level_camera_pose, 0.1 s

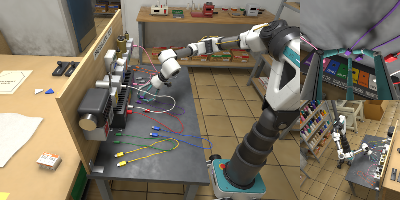R -41 725 890, -55 82 17, -29 0 -96, 30, tips 0 -24 200, 13 10 197, -20 12 200. Base. Camera 740, 0 64 77, 100 -1 0
R490681472445582517471500404030t500500500i500500500m500500500 B500500500

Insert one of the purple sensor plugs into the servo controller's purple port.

R490682473445582517471500404025t500505500i502499503m505497500
